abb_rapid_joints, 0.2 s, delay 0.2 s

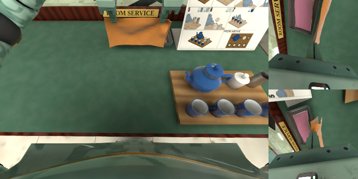R joints 133 25 -108 94 -109 91 -50, 595 -107 1006, 33 -1 -94, -94 1 -33, 2. L joints 102 18 -66 91 119 -136 25, 597 75 1005, 34 1 -94, -94 1 -34, 2. Torso joints 208. Base. Head 0 63. Camera 189 -1 1221, 45 0 -89, 0 -100 0
T_ROB_R: MoveAbsJ [133.1,25.0,-108.0,93.6,-109.4,90.8,-49.8], vmax, fine, tool0;
T_ROB_R: g_MoveTo 2.0;
T_ROB_L: MoveAbsJ [102.4,18.4,-66.1,90.6,119.0,-135.5,24.9], vmax, fine, tool0;
T_ROB_L: g_MoveTo 2.0;
Set_torso [208.4];
Set_base [0.0,0.0,0.0];
Set_head [-0.1,63.0];

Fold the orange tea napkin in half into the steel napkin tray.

T_ROB_R: g_MoveTo 3.0;
T_ROB_L: g_MoveTo 2.9;
Set_base [0.0,-12.3,0.0];
Set_head [0.0,62.9];
